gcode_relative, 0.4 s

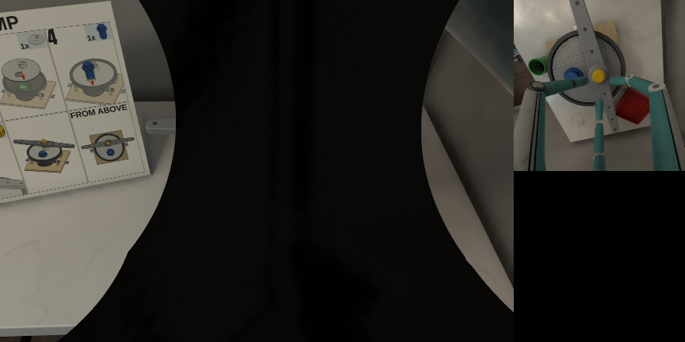R 537 -303 213, 0 0 -100, 70 -71 0, 43, tips 0 -28 200, 24 14 200, -24 14 200. Base. Camera 65 -258 560, 66 -3 -75, -2 -100 1

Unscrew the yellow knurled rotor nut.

G91 G1 X-0.1 Y5.3 Z-23.9 A0.1 B0.1 C-31.1 S43.2
